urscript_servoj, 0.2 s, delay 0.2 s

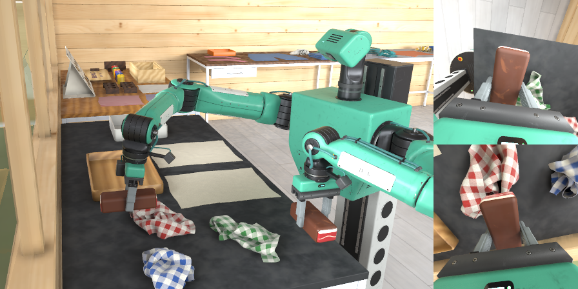R joints 103 21 -101 67 -85 84 -113, 756 -140 98, 15 -6 -99, 36 93 0, 57. L joints 92 55 -77 133 100 -100 -29, 412 212 103, 0 -1 -100, 95 -31 0, 57. Torso joints 494. Base. Camera 1192 880 649, -55 -77 -33, -82 57 2
servoj([1.7891, 0.3672, -1.7667, 1.1723, -1.4913, 1.4730, -1.9805]) # right
rq_move(124) # right
servoj([1.5979, 0.9571, -1.3392, 2.3127, 1.7515, -1.7384, -0.5137]) # left
rq_move(122) # left
set_torso([0.494])
set_base([0.000, 0.000, 0.0000])

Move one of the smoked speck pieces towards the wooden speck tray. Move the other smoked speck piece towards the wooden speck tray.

servoj([1.8371, 0.4659, -1.7714, 1.4101, -1.4712, 1.5270, -1.5649]) # right
rq_move(136) # right
servoj([1.6097, 0.8878, -1.3439, 2.2078, 1.7367, -1.7592, -0.4689]) # left
rq_move(134) # left
